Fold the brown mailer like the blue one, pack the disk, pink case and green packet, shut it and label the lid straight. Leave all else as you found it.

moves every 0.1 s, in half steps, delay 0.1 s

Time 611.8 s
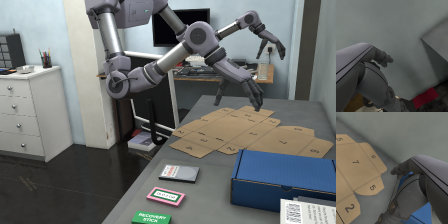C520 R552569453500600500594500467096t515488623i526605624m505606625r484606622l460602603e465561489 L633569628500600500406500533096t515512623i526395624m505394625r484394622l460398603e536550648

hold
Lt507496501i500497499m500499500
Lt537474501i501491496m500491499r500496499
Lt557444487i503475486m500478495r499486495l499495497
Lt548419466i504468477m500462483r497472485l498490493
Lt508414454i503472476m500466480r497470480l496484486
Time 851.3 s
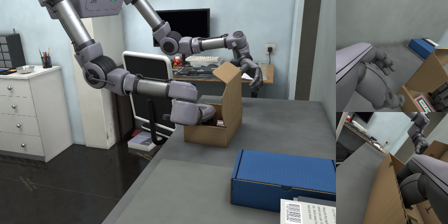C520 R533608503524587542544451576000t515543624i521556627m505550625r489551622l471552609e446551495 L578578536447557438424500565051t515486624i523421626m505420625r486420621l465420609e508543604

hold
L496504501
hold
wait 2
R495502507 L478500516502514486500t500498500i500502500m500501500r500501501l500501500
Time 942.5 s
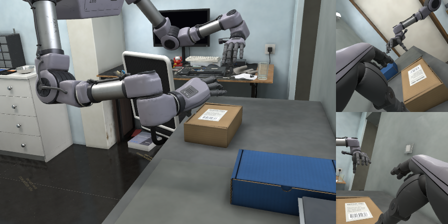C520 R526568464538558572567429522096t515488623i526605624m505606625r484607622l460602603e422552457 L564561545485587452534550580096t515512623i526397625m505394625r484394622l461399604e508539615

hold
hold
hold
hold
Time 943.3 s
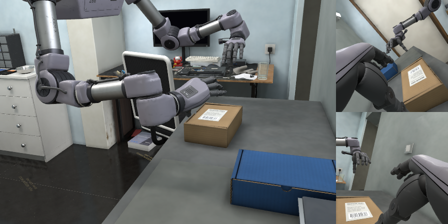C520 R526568464538558572567429522096t515488623i526605624m505606625r484607622l460602603e422552457 L564561545485587452534550580096t515512623i526397625m505394625r484394622l461400604e508539615

hold
hold
hold
hold
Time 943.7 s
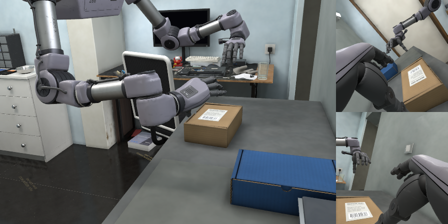C520 R526568464538558572567429522096t515488623i526605624m505606625r484607622l460602603e422552457 L564561545485587452534550580096t515512623i526397625m505394625r484394622l461400604e508539615

done
